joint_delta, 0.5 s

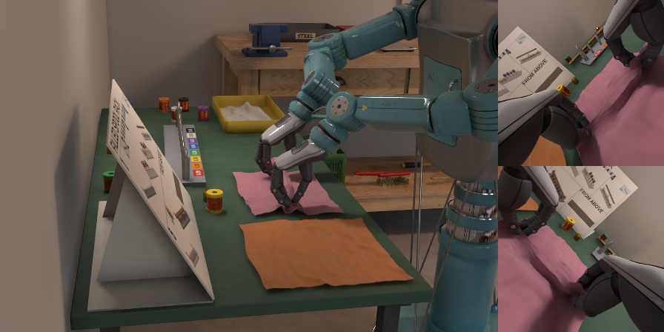R joints 81 2 -89 77 35 -75 76, 567 67 22, 0 0 -100, 99 10 0, 3, tips 16 39 122, 21 55 124, 4 58 124. L joints 78 52 -85 102 44 -55 53, 572 233 21, -1 0 -100, -99 17 1, 0, tips 16 -39 123, 21 -54 125, 4 -55 125. Torso joints 233. Base. Camera 885 1420 535, -17 -92 -34, -98 17 3

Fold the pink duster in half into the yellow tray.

R519504519520517473490497t500503499i500498500m500500500 L523510514520528472487499t500495498i500505498m500501499 B500500500
